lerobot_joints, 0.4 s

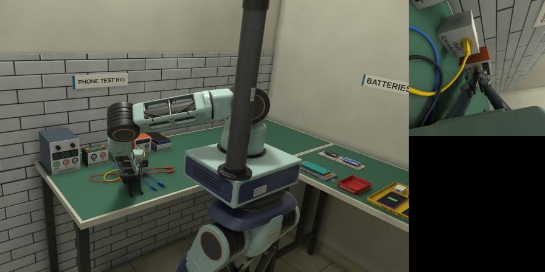R joints -59 99 -38 91 -87 48 95, 635 10 48, 82 -57 -6, 7 -1 100, 6. Torso joints 399. Base. Camera -620 714 657, 71 -61 -34, -63 -77 8
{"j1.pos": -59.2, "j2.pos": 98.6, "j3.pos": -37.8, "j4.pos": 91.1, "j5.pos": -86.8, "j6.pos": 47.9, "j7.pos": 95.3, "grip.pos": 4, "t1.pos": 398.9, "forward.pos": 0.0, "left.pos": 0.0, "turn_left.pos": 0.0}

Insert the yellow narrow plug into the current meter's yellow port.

{"j1.pos": -58.2, "j2.pos": 99.5, "j3.pos": -38.7, "j4.pos": 89.0, "j5.pos": -86.9, "j6.pos": 48.6, "j7.pos": 94.1, "grip.pos": 0, "t1.pos": 398.8, "forward.pos": 0.2, "left.pos": 0.0, "turn_left.pos": 0.0}
